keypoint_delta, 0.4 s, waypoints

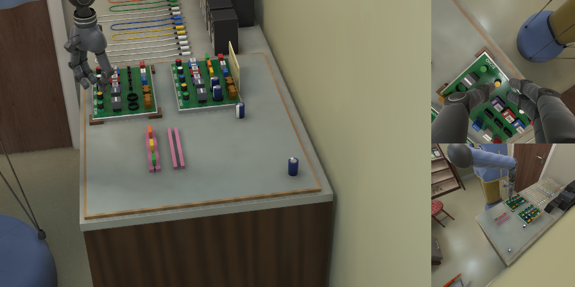R -363 1025 1705, 0 100 -1, -81 0 58, 25, tips 0 -28 180, 15 20 178, -15 20 178. Base. Camera 1112, -2 59 81, 100 3 0

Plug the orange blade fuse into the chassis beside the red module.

R597488396500500523497499482t500506497i500500500m500500500 B500500500
